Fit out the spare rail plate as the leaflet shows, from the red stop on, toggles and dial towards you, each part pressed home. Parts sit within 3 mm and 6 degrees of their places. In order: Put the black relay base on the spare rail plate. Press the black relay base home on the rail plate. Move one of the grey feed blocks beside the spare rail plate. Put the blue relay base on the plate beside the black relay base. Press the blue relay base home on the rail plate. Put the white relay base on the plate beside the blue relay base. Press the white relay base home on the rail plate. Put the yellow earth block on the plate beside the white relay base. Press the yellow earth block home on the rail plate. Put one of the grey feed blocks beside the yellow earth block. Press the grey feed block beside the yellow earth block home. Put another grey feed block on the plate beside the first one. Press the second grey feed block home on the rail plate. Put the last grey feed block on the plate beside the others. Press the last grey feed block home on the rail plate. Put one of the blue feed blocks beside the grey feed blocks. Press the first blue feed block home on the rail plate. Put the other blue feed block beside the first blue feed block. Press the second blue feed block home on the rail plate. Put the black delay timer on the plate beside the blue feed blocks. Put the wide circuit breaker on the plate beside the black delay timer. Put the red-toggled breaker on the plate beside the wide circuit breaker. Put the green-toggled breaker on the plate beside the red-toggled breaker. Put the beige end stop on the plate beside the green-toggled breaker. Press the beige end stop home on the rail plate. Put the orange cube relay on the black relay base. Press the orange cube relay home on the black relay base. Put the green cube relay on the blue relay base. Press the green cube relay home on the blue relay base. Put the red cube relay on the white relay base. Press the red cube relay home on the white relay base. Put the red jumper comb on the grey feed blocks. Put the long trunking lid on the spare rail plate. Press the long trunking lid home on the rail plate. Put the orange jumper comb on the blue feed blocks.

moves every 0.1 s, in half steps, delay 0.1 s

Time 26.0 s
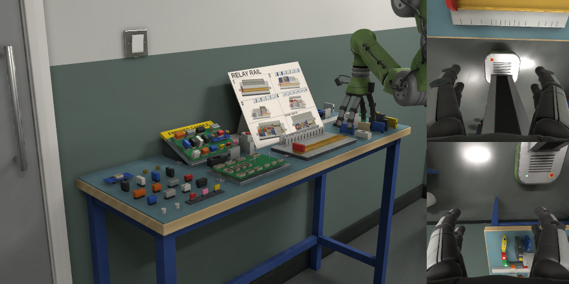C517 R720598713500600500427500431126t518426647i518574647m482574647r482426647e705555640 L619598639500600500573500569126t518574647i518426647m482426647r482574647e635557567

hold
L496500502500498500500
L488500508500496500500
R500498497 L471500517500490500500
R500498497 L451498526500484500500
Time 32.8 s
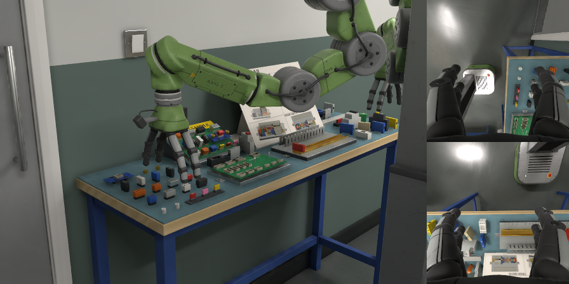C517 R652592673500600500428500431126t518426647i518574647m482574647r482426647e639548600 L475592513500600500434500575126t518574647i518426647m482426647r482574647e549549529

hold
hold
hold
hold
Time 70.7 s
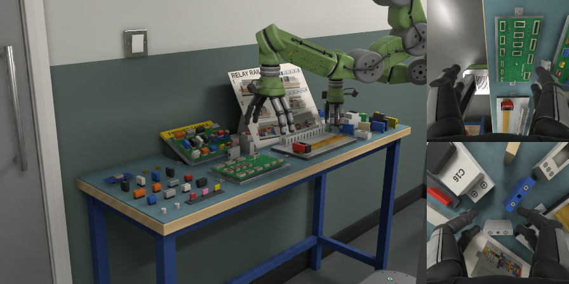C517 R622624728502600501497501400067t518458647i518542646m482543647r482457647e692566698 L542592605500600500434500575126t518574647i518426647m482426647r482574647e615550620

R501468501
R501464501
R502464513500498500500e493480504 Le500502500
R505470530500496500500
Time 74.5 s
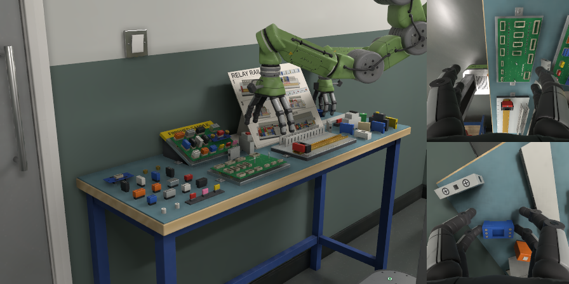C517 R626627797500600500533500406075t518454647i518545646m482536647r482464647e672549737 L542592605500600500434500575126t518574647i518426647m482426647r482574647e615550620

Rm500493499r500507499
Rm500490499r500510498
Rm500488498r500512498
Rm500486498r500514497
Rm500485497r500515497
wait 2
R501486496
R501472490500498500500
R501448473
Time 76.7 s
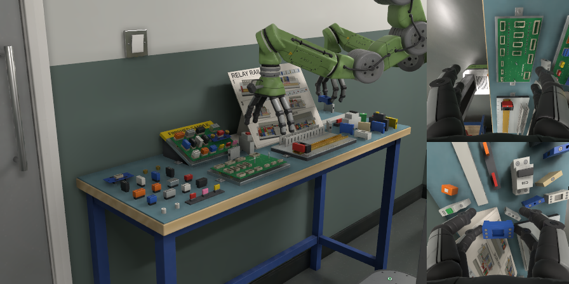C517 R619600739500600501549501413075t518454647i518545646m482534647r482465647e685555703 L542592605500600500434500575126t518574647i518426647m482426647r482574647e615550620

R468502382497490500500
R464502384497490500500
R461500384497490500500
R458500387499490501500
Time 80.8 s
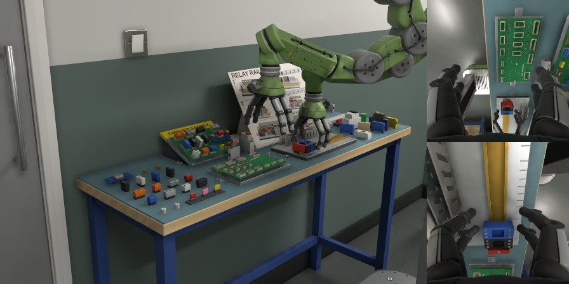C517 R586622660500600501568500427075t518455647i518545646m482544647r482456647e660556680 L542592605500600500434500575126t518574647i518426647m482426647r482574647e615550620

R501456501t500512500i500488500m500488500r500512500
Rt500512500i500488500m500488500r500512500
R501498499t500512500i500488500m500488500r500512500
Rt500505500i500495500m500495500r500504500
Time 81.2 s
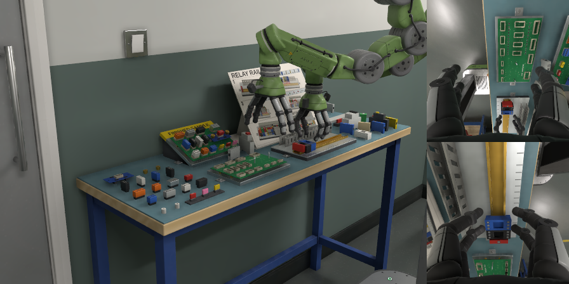C517 R586616660500600500568501427046t518469647i518531647m482531647r482469647e661555680 L542592605500600500434500575126t518574647i518426647m482426647r482574647e615550620

R501500499t500508498i500489497m500488497r500512497
R501502499t500503500i500498500m500497500r500503500
Rt500502500i500498500m500497500r500502500
R501500499t500511497i500485496m500485495r500515495
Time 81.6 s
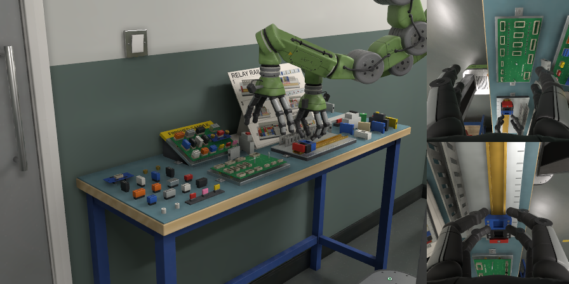C517 R585616660500600501568501427031t518477646i518523646m482523646r482477646e660555680 L542592605500600500434500575126t518574647i518426647m482426647r482574647e615550620

Rt500502500i500499500m500499500r500501500
R501500499t500505499i500493498m500493498r500507498
Rt500495502i500506503m500507503r500493503
hold
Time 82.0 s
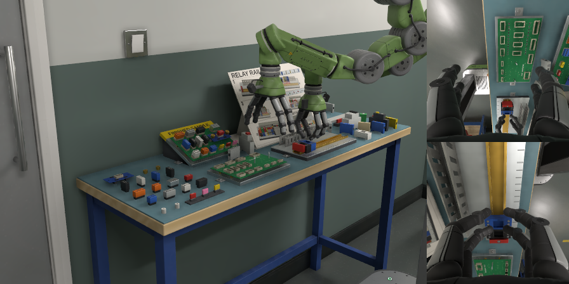C517 R585616660500600501568501427019t518482645i518517644m482516645r482484644e660554680 L542592605500600500434500575126t518574647i518426647m482426647r482574647e615550620

R501502499
R503506500
R503514500i500501500m500501500
R503520500500500500500
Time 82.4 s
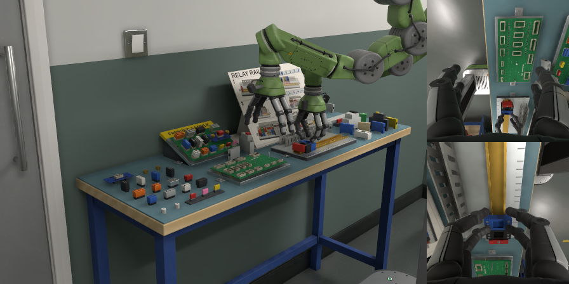C517 R585617659500600500568500427028t518478647i518521647m482521647r482478647e660554679 L542592605500600500434500575126t518574647i518426647m482426647r482574647e615550620

R504526501
R507534501
R507540501
R507546501
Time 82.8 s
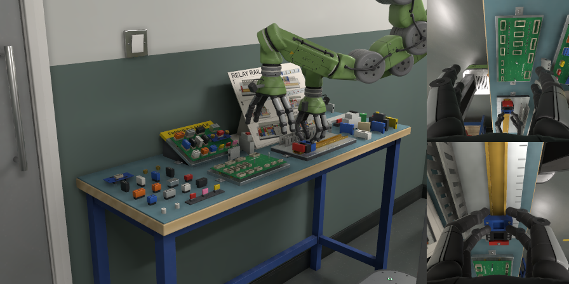C517 R585618659498600499568501427028t518478647i518522647m482522645r482478645e660555680 L543591605499600500434500575126t518574647i518426647m482426647r482574647e615550620

R506546503m500500503r500499502
Rr500499503
hold
Rm500499505r500499504
R507540501t500496500i500504500m500504505r500494504
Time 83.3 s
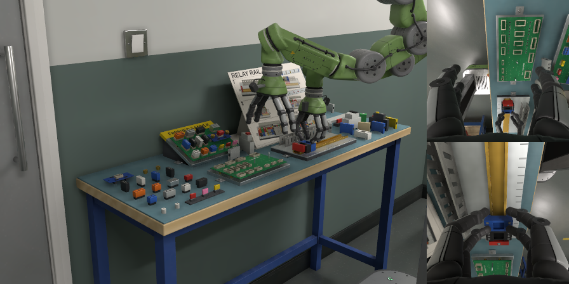C517 R585619659497600499568501427028t518478647i518522647m482523644r482478644e660555680 L543591605499600500434500575126t518574647i518426647m482426647r482574647e615550620

R504520501t500490500i500510500m500511505r500486504
R503496500t500490500i500510500m500515504r500483503
R501484501m500518504r500481503
R503478500m500517502r500484501
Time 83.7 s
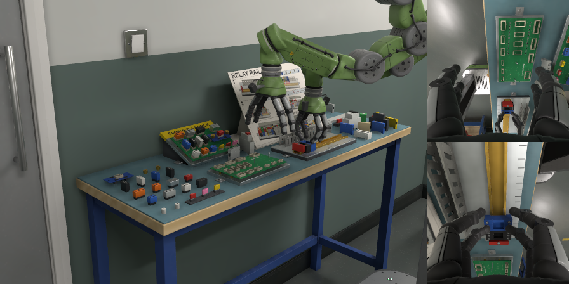C517 R585618659499600499568500427044t518469647i518530647m482525647r482473647e660555680 L542592604500600500434500575126t518574647i518426647m482426647r482574647e614550620

R506474503m500504499r500499499
R510474501m500496498r500505499
R507482501m500494498r500507499
Rr500504499
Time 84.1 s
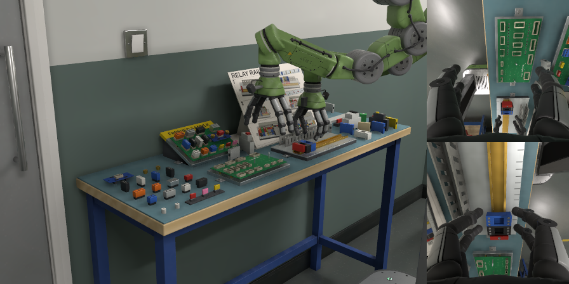C517 R585614659500600500568500427050t518467647i518533647m482537648r482463648e660554680 L542592604500600500434500575126t518574647i518426647m482426647r482574647e615550620

hold
hold
hold
B499501500
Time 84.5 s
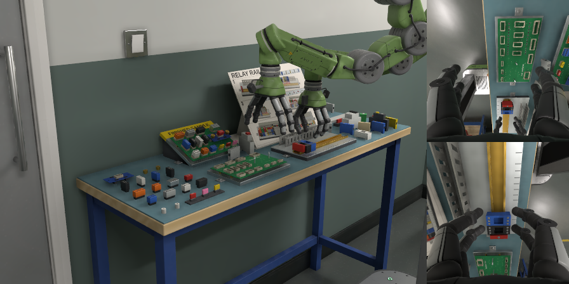C517 R585613660500600501568500427050t518467647i518533647m482534647r482467647e659553679 L542592605500600500434500575126t518574647i518426647m482426647r482574647e615550620

B494507500
B485519500
B474531500
B467539500
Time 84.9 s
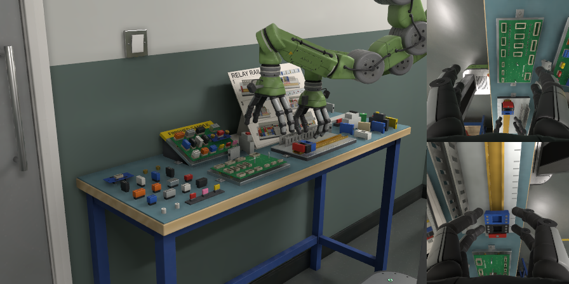C517 R585613657500600500568500427050t518467647i518533647m482534647r482467647e659553676 L542591602500600499434500575126t518574647i518426647m482426647r482574647e614550616

B466541500
B470538500
B478527500
B489513500
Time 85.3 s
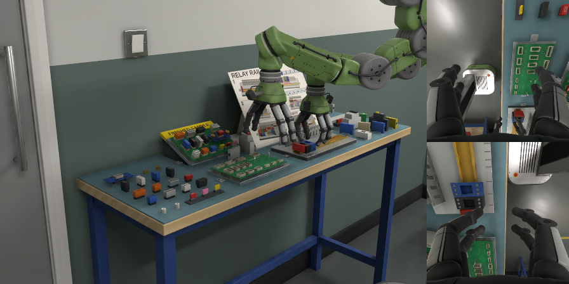C517 R582613633500600501569501427050t518467647i518533647m482534647r482467647e657553655 L539592578500600501434499575126t518574647i518426647m482426647r482574647e612550595

hold
hold
hold
hold
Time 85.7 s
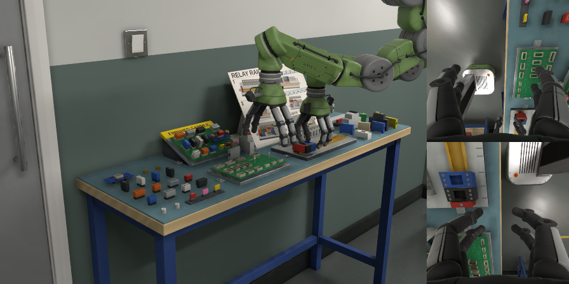C517 R582613631500600500568500427050t518467647i518533647m482534647r482467647e657554651 L539591576499600500434500575126t518574647i518426647m482426647r482574647e612550591

hold
hold
hold
hold
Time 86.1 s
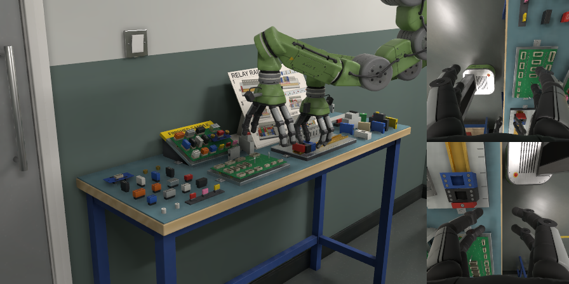C517 R581613630500600501569500427050t518467647i518533647m482534647r482467647e656553651 L538592575500600500434500575126t518574647i518426647m482426647r482574647e611550591

hold
hold
R510498510t500496500i500505500m500504500r500496500
R520498519501500499500t500490500i500510500m500509500r500490500
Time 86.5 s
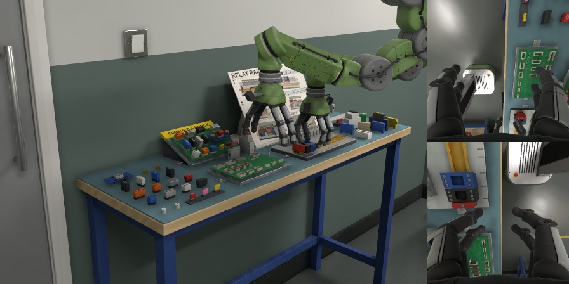C517 R581613631500600500568500427050t518467647i518533647m482534647r482467647e656554651 L538591576500600500434500575126t518574647i518426647m482426647r482574647e611550591

R539500540503500497500t500488500i500512500m500511500r500488500
R557500562503500497500t500492500
R573500583504500496500r500496500
R581498595505500494500
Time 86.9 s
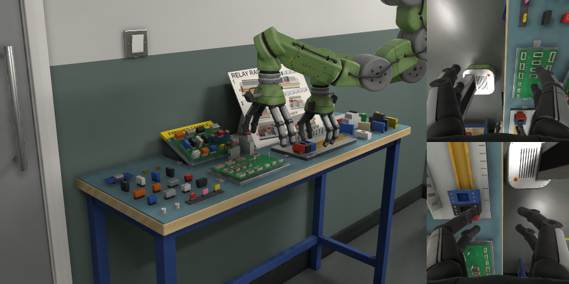C517 R588613639501600501568500427072t518456647i518544647m482543647r482456647e663557655 L538592575500600500434500575126t518574647i518426647m482426647r482574647e611550591

R584500598505500494500
R585504596505500494500
R584506595505500494500
R584508595507502493500
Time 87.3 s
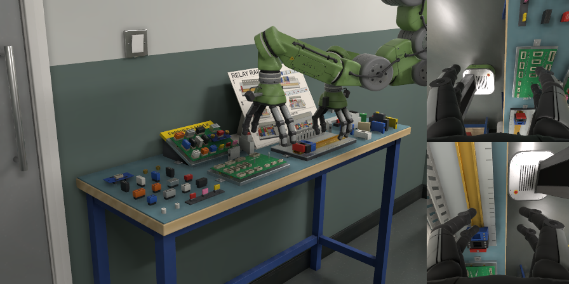C517 R605613658504600504568500427074t518455647i518545647m482545647r482455647e678560661 L538592576500600500434500575126t518574647i518426647m482426647r482574647e611550591

R584510598507502493500
R585512599507500493500
R585512599505500494500m500501500
R585512596505500494500
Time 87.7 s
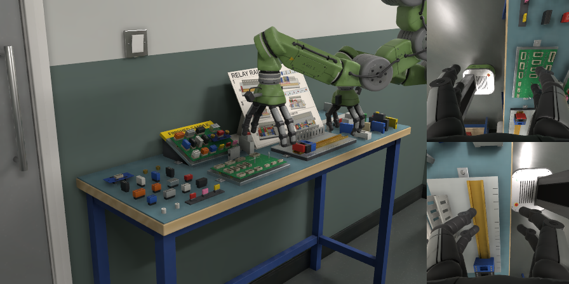C517 R621615678508599507568500427074t518455647i518545647m482545647r482455647e693561664 L538592576500600500434500575126t518574647i518426647m482426647r482574647e611550591

R576512588505500494500
R567508577505500494500
R548506556
R531504534506500497500
